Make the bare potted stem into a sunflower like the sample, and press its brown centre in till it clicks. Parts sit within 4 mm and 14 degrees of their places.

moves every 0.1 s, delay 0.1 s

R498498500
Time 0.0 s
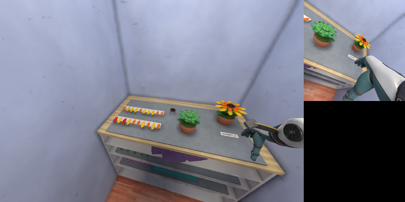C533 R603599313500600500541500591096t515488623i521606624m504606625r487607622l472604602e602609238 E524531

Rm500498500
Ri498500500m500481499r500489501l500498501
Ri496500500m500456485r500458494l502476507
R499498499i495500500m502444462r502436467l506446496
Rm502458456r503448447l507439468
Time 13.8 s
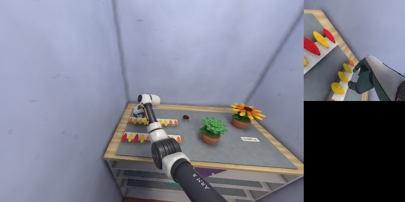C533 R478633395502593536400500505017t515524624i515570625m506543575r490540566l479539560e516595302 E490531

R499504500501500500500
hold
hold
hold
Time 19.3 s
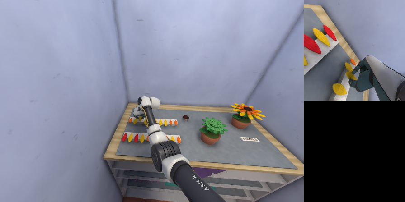C533 R479635395503593537400500509007t515530625i516561625m506544567r490541560l479540555e515597301 E490531

R531474494499517500500
R543472492498523500500
R552470491498528501500i501495499l500500499
R560470490498533501500m500500499r500501499
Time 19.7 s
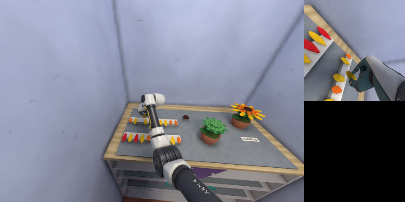C533 R488627394509593536403500525006t515531624i515562625m506544567r490541560l479540554e517603298 E490531

R564471488498536501500
R567472487498538501500
R568474487498539502500
R568476487498540502500
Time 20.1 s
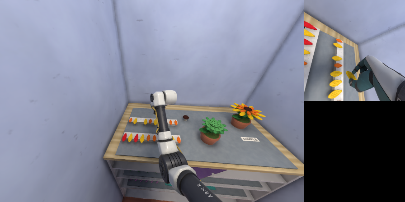C533 R516615389522594525428499569006t515532624i516562625m506544567r490542559l478540554e524609296 E490531

R568477486498540502500
R570479485499542501500
R569481485499542501500
R568483485499542501500
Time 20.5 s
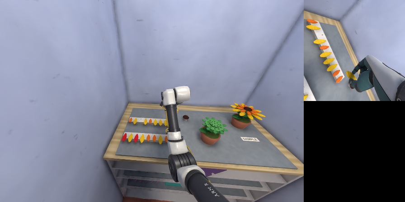C533 R543606383528596509474499597006t515532624i516562625m506544566r490542559l478540554e534611297 E490531

R565485485500541502500
R560488485500538501500
R553491486500534501500
R545495488500529501500
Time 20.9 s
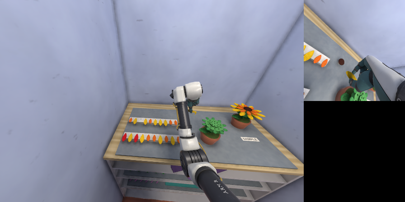C533 R565602378526597495522499597006t515532624i516562625m506544566r490542559l478540554e546608300 E490531

R536499489501525501500
R528503491500520500500
R520506493500514500500
R510508496500507500500
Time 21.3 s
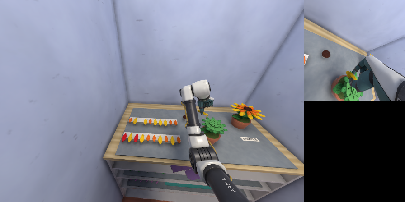C533 R583601373520597486560499580006t515532624i516562625m506544566r490542559l478540554e554606301 E490531

R503507497
R499504498
hold
hold
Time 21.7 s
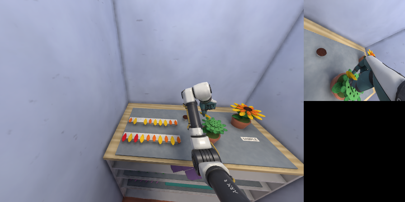C533 R586604372519597485565500576006t515532624i516562625m506544566r490542559l478540554e556608300 E490531

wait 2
R499494500500500499500
R499489501
R500483503501502498500
R500481503501503498500
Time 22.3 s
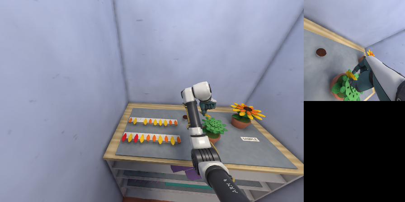C533 R586604372519597485565499576006t515532624i516562625m506544566r490542559l478540554e556607301 E490531

R500486501500504500500
R499493498
R499497497500502502500
hold
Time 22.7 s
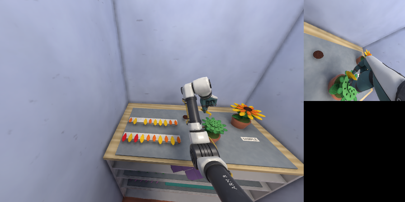C533 R587598373519597484568499573006t515532624i516562625m506544566r490542559l478540554e555603303 E490531

R499498498500500500500
hold
hold
R499498499
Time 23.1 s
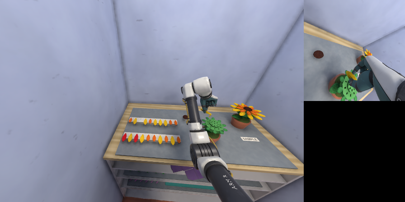C533 R586598373518597484568499573006t515532624i516562625m506544566r490542559l478540554e555603303 E490531

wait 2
R499500500501500499500
R499503501t501504499i500494498
R499511500
R499516498499500501500
